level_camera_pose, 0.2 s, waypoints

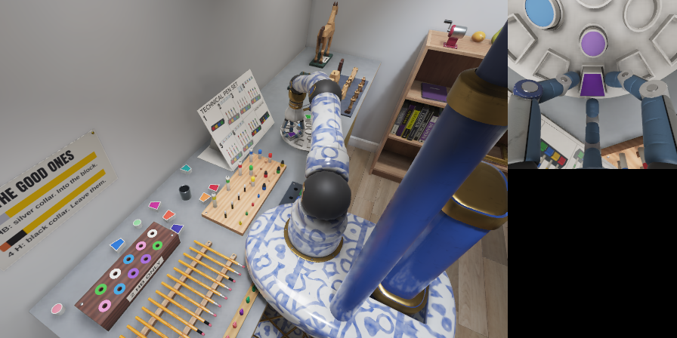R 190 784 1034, -1 100 1, -6 1 -100, 36, tips 0 -26 147, 22 13 146, -23 13 147. Base. Camera 822, 1 70 71, 100 -2 0
R547696509499600501494501400036t500500500i500500500m500500500 B500500500

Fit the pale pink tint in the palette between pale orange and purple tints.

R547691506499600501494501400037t500501500i501501500
